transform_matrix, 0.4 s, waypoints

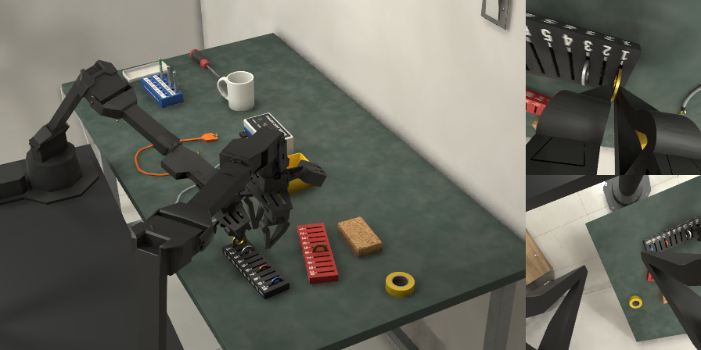R 364 -212 265, -10 -1 -99, 2 100 -1, 66. L 408 66 46, 34 9 -94, -15 99 4, 2. Camera -90 -1452 1292, 29 78 -56, 93 -37 -4
right matrix: -0.995 0.025 -0.102 0.364 0.025 1.000 -0.005 -0.212 0.101 -0.008 -0.995 0.265; gripper: 0.066
left matrix: -0.928 -0.155 0.339 0.408 -0.132 0.987 0.089 0.066 -0.348 0.038 -0.937 0.046; gripper: 0.002

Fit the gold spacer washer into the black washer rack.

right matrix: -0.995 0.024 -0.101 0.364 0.025 1.000 -0.004 -0.211 0.101 -0.007 -0.995 0.264
left matrix: -0.927 -0.152 0.343 0.409 -0.140 0.988 0.059 0.067 -0.348 0.007 -0.938 0.039; gripper: 0.000
